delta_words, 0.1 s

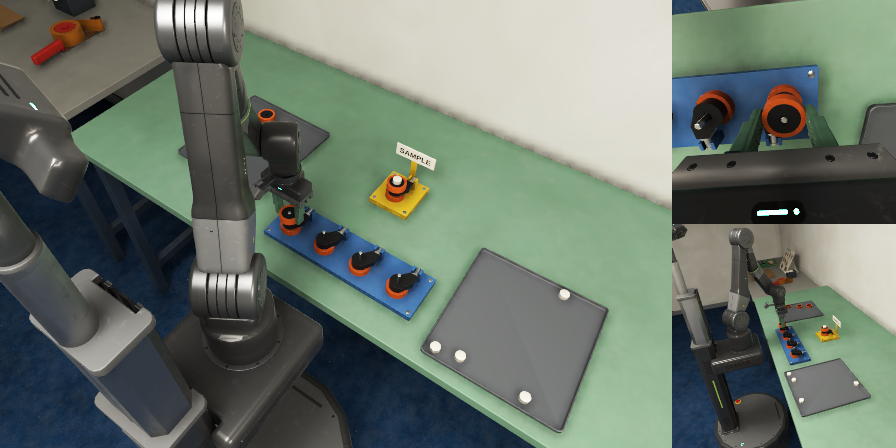R -101 909 770, 0 100 0, -82 0 58, 49. Base. Camera 982, 1 78 63, 100 -1 0

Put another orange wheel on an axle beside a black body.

R right 1 down 7 tipaway 0 close 13 B500500500
